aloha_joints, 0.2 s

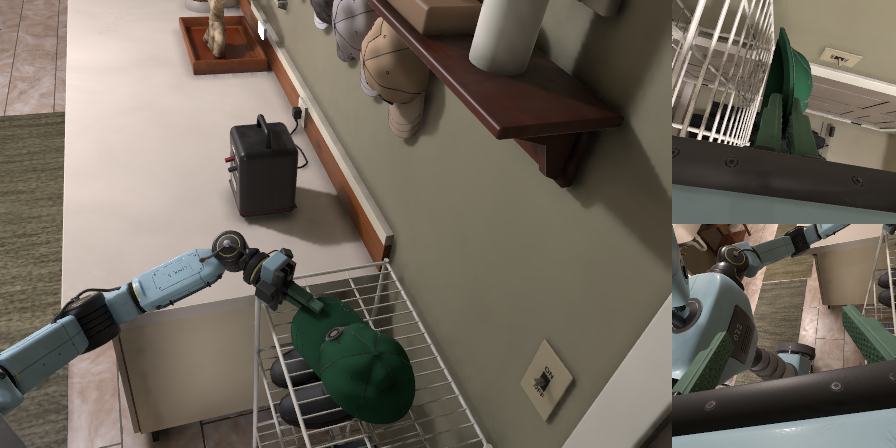R joints 101 37 -48 90 -37 91 -22, 331 -92 1336, -31 79 -52, 95 29 -12, 110. L joints 42 51 -15 72 -59 62 26, 594 372 1069, 62 -78 -12, 7 -10 99, 6. Torso joints 250. Camera 316 -304 1908, 31 70 -65, 94 -32 10
[0.739, 0.885, -0.255, 1.252, -1.037, 1.086, 0.454, 0.06, 1.758, 0.646, -0.830, 1.578, -0.641, 1.586, -0.381, 1.00, 0.250]

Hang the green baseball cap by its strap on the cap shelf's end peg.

[0.740, 0.887, -0.241, 1.277, -1.027, 1.059, 0.474, 0.00, 1.758, 0.647, -0.829, 1.579, -0.640, 1.585, -0.381, 1.00, 0.250]
